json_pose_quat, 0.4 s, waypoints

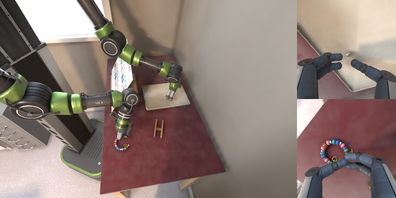R 412 -34 42, 0 -4 -100, 11 99 -4, 0, tips 0 -5 129, 12 5 130, -12 5 130. L 575 324 24, -2 -17 -99, 19 97 -17, 18, tips 0 18 129, 12 -17 130, -12 -17 131. Base. Camera 625 -303 732, -20 61 -77, 94 35 2
{"right": {"position": [0.412, -0.034, 0.042], "rotation": [0.001, -0.054, -0.998, 0.019], "gripper": 0.000, "thumb": [0.000, -0.005, 0.129], "index": [0.012, 0.005, 0.130], "middle": [-0.012, 0.005, 0.130]}, "left": {"position": [0.575, 0.324, 0.024], "rotation": [0.002, -0.095, -0.992, 0.085], "gripper": 0.018, "thumb": [0.000, 0.018, 0.129], "index": [0.012, -0.017, 0.130], "middle": [-0.012, -0.017, 0.131]}, "base": [0.000, 0.000, 0.000]}

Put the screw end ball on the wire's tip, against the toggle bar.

{"right": {"thumb": [0.000, -0.004, 0.128], "index": [0.012, 0.004, 0.129], "middle": [-0.012, 0.004, 0.129]}, "left": {"position": [0.574, 0.324, 0.022], "rotation": [0.004, -0.188, -0.982, 0.027], "thumb": [0.000, 0.018, 0.130]}}
